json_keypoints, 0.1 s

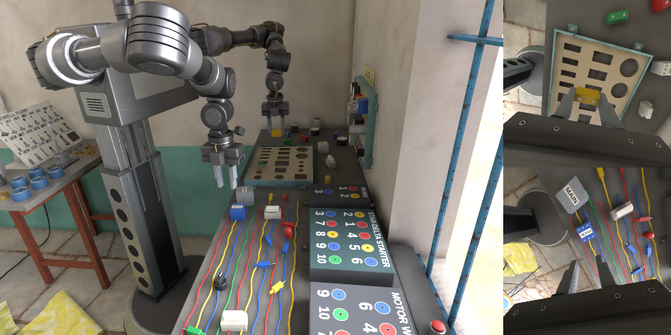R 401 -80 143, 0 0 -100, 99 14 0, 32. L 326 409 131, 0 0 -100, 94 34 0, 41. Base. Camera 872 -696 555, -48 77 -43, 87 49 -8
{"right": {"points": [401.3, -79.8, 263.0, 375.4, -83.9, 143.0, 427.1, -76.4, 143.0]}, "left": {"points": [326.4, 409.3, 251.0, 354.8, 419.7, 131.0, 297.8, 398.8, 131.0]}, "base": [0.0, 0.0, 0.000]}

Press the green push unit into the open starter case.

{"right": {"points": [401.3, -80.0, 263.0, 375.4, -84.0, 143.0, 427.1, -76.6, 142.9]}, "left": {"points": [323.3, 410.2, 248.8, 346.8, 418.9, 128.8, 299.5, 401.5, 128.8]}}
